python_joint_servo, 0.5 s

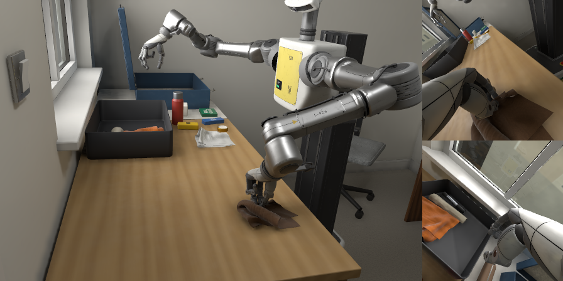R joints 61 68 -38 116 66 -86 51, 661 -293 283, 0 0 -100, 99 10 0, 39, tips 14 23 134, 26 78 135, 7 78 135, -11 43 71. L joints 13 97 -35 102 134 -60 -89, 418 525 15, 0 0 -100, -13 99 0, 1, tips 18 -45 131, 25 -63 134, 7 -62 134, -11 -45 61. Torso joints 643. Base. Camera 794 1342 551, -24 -90 -36, -97 24 5
right.servo_j([1.067, 1.187, -0.655, 2.032, 1.150, -1.503, 0.882])
right.gripper.move(0.039)
right.move_thumb(0.014, 0.023, 0.134)
right.move_index(0.026, 0.078, 0.135)
right.move_middle(0.007, 0.078, 0.135)
right.move_ring(-0.011, 0.043, 0.071)
left.servo_j([0.231, 1.691, -0.609, 1.783, 2.336, -1.047, -1.559])
left.gripper.move(0.001)
left.move_thumb(0.018, -0.045, 0.131)
left.move_index(0.025, -0.063, 0.134)
left.move_middle(0.007, -0.062, 0.134)
left.move_ring(-0.011, -0.045, 0.061)
torso.move(0.643)
base.move(0.000, 0.000, 0.000)

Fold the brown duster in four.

right.servo_j([1.068, 1.186, -0.656, 2.032, 1.150, -1.504, 0.882])
left.servo_j([0.228, 1.686, -0.610, 1.768, 2.334, -1.055, -1.570])
left.gripper.move(0.000)
left.move_thumb(0.019, -0.063, 0.123)
left.move_index(0.023, -0.052, 0.130)
left.move_middle(0.006, -0.051, 0.129)
left.move_ring(-0.011, -0.046, 0.061)
